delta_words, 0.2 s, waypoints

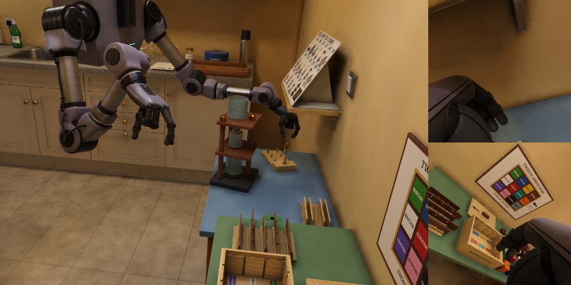R -143 377 871, -6 95 -30, 90 -8 -43, 90, tips 15 -5 124, 25 99 125, 5 99 125, -11 40 66, -27 38 59. L 367 618 1523, 4 96 -29, -99 0 -15, 31, tips 15 -24 125, 23 -70 125, 5 -69 125, -11 -40 66, -27 -37 59. Base. Camera 792, 2 40 91, 100 -5 0

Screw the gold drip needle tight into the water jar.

Rt500501500i500500500m500500500r500500500l500500500 L down 19 open 1t500500500i500501500r500499500l500500499
